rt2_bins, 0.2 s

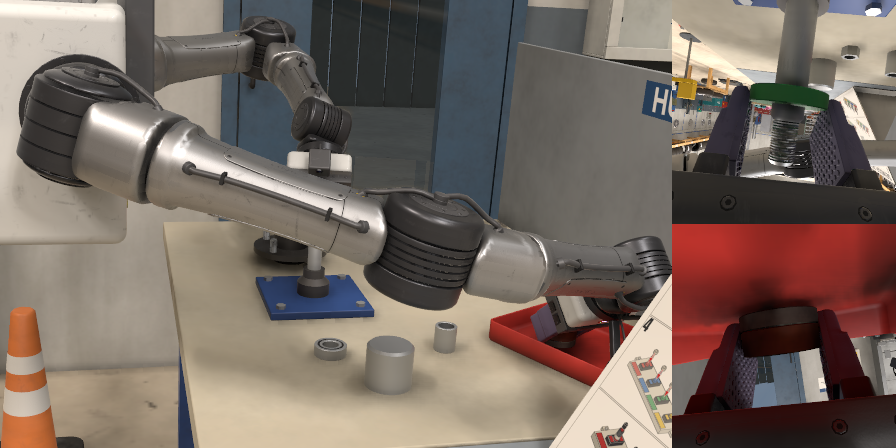R 656 -166 31, -16 73 -67, -98 -21 1, 44. L 355 22 126, -16 -72 -67, 98 -21 0, 44. Base. Camera 89 -1163 471, 23 93 -28, 97 -23 6

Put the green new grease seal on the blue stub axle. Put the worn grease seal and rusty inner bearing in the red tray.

0 128 128 126 128 128 128 161 128 128 106 128 128 128 163 128 128 128
